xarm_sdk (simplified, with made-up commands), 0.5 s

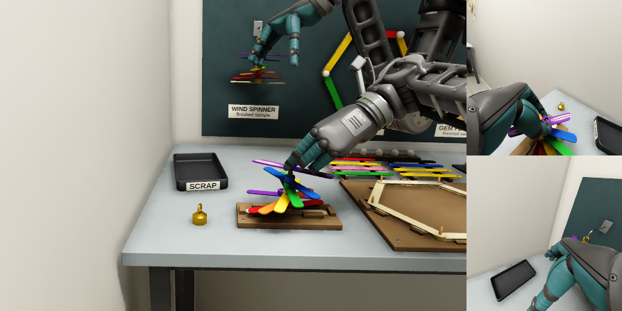R 466 -158 268, 29 26 -92, 67 -74 0, 96, tips 15 -12 123, 21 106 124, 4 106 125, -13 107 122. L 449 79 110, 54 -38 -75, -57 -82 0, 4, tips 15 -34 124, 15 -61 125, 7 -44 67, -10 -41 59. Camera 571 639 300, -3 -95 -31, -100 2 3
right.set_servo_cartesian([465.5, -157.6, 267.8, 180.0, -23.0, 42.3])
right.set_gripper_position(850)
right.move_thumb(14.9, -12.0, 123.1)
right.move_index(21.1, 105.6, 124.2)
right.move_middle(3.9, 106.3, 125.3)
right.move_ring(-12.6, 106.7, 121.6)
left.set_servo_cartesian([449.2, 78.7, 109.6, 179.7, -41.7, -34.7])
left.set_gripper_position(35)
left.move_thumb(14.9, -33.6, 124.1)
left.move_index(15.4, -61.2, 125.4)
left.move_middle(6.5, -43.9, 67.4)
left.move_ring(-10.0, -40.6, 59.3)

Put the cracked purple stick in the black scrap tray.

left.set_servo_cartesian([449.3, 78.1, 130.0, 179.9, -41.6, -34.9])
left.set_gripper_position(0)
left.move_thumb(15.4, -41.8, 122.0)
left.move_index(16.4, -53.3, 123.2)
left.move_middle(6.5, -43.9, 63.3)
left.move_ring(-10.1, -42.2, 56.2)
